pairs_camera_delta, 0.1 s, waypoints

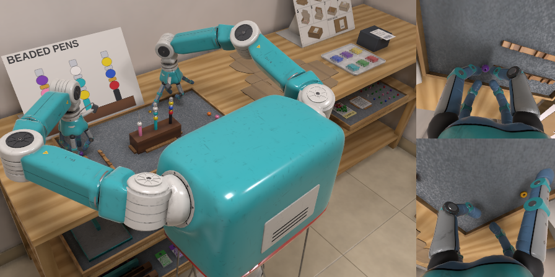R -130 -163 1530, 5 72 69, -69 -48 55, 24, tips 0 -19 111, 94 0 111, 0 18 111, -94 0 110. L -413 29 1283, -4 76 65, 99 -5 12, 25, tips 0 19 123, 18 0 124, 0 -19 124, -18 0 123. Base. Camera 930, 6 -76 -65

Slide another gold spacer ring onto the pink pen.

R: position x=-25 y=+2 z=-12 rotation rx=-0.9 ry=-19.7 rz=-16.2 grip=-1 thumb thumb_x=+0 thumb_y=+0 thumb_z=+0 index index_x=+3 index_y=+0 index_z=-3 middle middle_x=+0 middle_y=+0 middle_z=+0 ring ring_x=-2 ring_y=+0 ring_z=-2 | L: position x=-1 y=+0 z=+0 grip=+1 thumb thumb_x=+0 thumb_y=+0 thumb_z=+1 index index_x=-1 index_y=+0 index_z=+0 middle middle_x=+0 middle_y=+1 middle_z=+0 ring ring_x=+0 ring_y=+0 ring_z=+0 | base forward=+0 left=+0 turn_left=+0.0
